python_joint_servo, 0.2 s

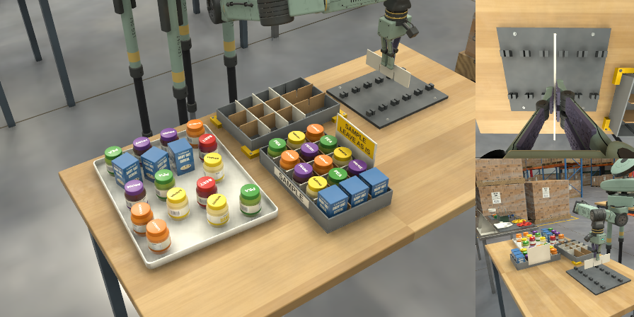R joints 31 110 -89 87 -71 91 75, 762 140 123, 1 0 -100, -31 -95 0, 2. Torso joints 604. Base. Camera 1416 -1319 1009, -52 58 -63, 77 64 -4
arm.servo_j([0.533, 1.921, -1.562, 1.518, -1.233, 1.595, 1.308])
arm.gripper.move(0.002)
torso.move(0.604)
base.move(0.000, 0.000, 0.000)

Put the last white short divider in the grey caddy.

arm.servo_j([0.692, 1.942, -1.509, 1.674, -1.201, 1.593, 1.314])
arm.gripper.move(0.000)
